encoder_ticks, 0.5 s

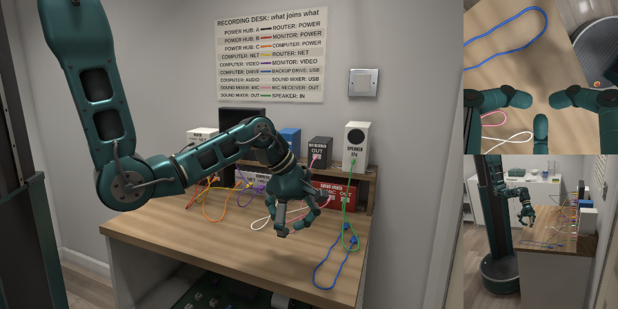R joints -23 1 108 -15 -70 -154, 431 123 84, 2 5 -100, -100 4 -2, 24, tips 0 -20 136, 17 10 136, -18 10 136. Torso joints 770. Base. Camera 261 -478 430, 8 96 -26, 100 -8 -2
1790,2056,3275,1878,1252,295,24,0,-20,136,17,10,136,-18,10,136,770,0,0,2048

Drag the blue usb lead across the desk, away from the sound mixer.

1930,2066,3190,1953,1331,148,24,0,-20,136,17,10,136,-18,10,136,770,0,0,2048
